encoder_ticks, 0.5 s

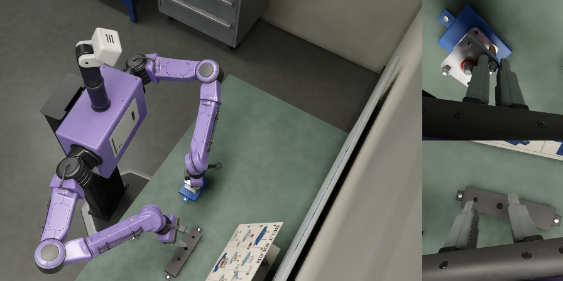R joints 104 79 64 134 41 66 32, 473 -245 136, 51 14 -85, 26 -97 0, 41. L joints 107 14 63 102 81 77 85, 425 -10 100, 0 0 -100, 44 -90 0, 14. Torso joints 814. Base. Camera 706 -690 1775, -16 47 -87, 92 38 4
3231,2942,2779,3568,2518,2799,2407,41,3268,2205,2769,3204,2975,2925,3019,14,814,0,0,2048

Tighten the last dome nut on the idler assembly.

3231,2942,2779,3568,2518,2799,2408,41,3244,2213,2793,3198,2947,2957,3608,14,814,0,0,2048
